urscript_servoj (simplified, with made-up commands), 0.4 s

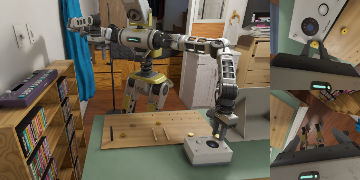R joints 110 41 -85 123 -68 96 -96, 320 -118 327, 0 0 -100, 0 -100 0, 110. L joints 14 90 -40 70 -80 66 -56, 305 636 82, 0 0 -100, -56 -83 0, 30. Torso joints 421. Base. Camera 1013 748 569, -71 -58 -40, -63 78 0
right: servoj([1.9179, 0.7089, -1.4912, 2.1504, -1.1806, 1.6763, -1.6682])
right: rq_move(0)
left: servoj([0.2472, 1.5764, -0.7052, 1.2301, -1.4034, 1.1436, -0.9731])
left: rq_move(186)
set_torso([0.421])
set_base([0.000, 0.000, 0.0000])

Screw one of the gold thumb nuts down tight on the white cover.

left: servoj([0.2412, 1.5751, -0.6980, 1.2275, -1.4022, 1.1457, -0.0002])
set_base([0.000, 0.000, -0.0002])
